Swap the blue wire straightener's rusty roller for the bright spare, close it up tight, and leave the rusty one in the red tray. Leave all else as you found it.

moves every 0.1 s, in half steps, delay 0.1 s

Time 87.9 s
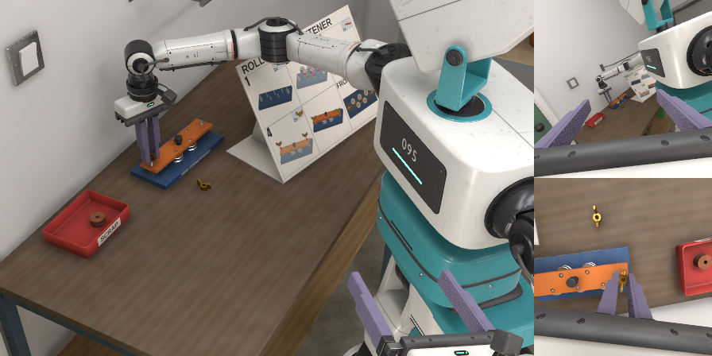C539 R429773604500600500425499433016e504701615 L542688430473507596594523525128e618728384

R500506503
R501512504
R501514502
R500512500500508500500
R500506500500546500500
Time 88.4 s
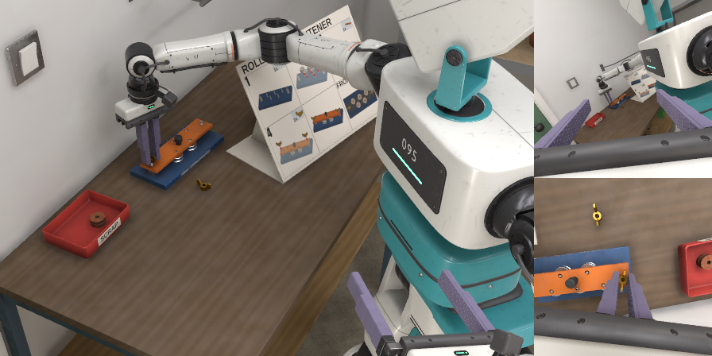C539 R429775605500600500425500433016e504702615 L542688430473507596594523525128e618728384

R500502500500588500500
R500502500500606500500
R500502500500610500500
R500502500500610500500
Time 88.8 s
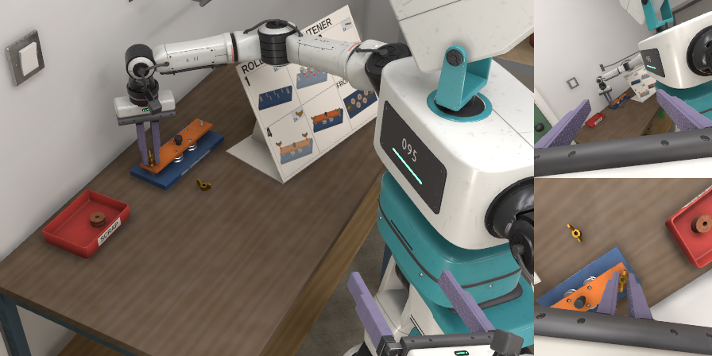C539 R429776605500600500402500482016e504702615 L542688430473507596594523525128e618728384

R500502500500610500500
R500502500500610500500
R500502500500610500500
R500502500500610500500
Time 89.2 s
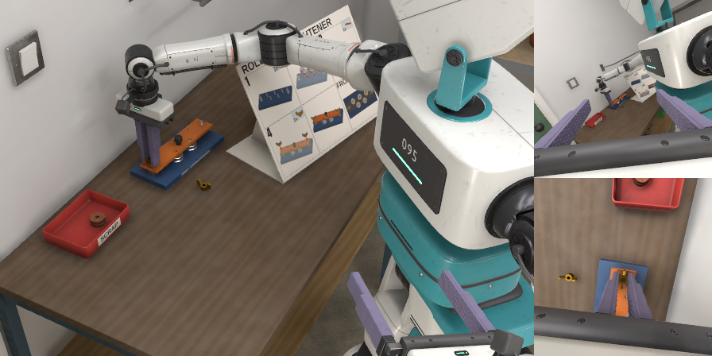C539 R429776605500600500420500560016e504703615 L542688430473507596594523525128e618728384

R500502500500602500500
R500498500500564500500
R500494500
R500494500500504500500
